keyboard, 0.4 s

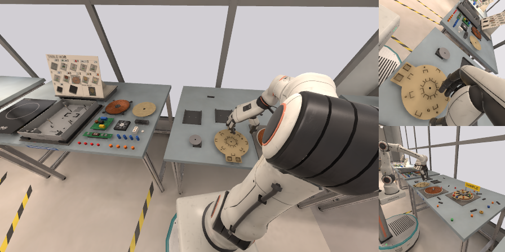R 298 536 462, 28 96 6, -94 25 24, 71, tips 21 20 177, 30 112 178, 5 113 178, -18 114 172, -39 116 155. Base. Head -8 47. Camera 631, 0 73 68, 100 0 0

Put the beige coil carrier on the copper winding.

> a76 f14 s1 i17 e9 j17
